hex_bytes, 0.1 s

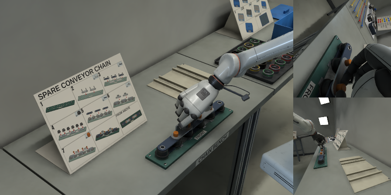R 178 909 1231, -30 91 27, -68 -1 -74, 2, tips 24 48 154, 26 82 156, 9 62 93, -14 58 83, -30 58 75. Base. Camera 968, 2 54 84, 100 -3 0

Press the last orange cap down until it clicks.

7F58017EA800800800FFF80080080080080080080080E7FA8008008007FE8047F3800800800
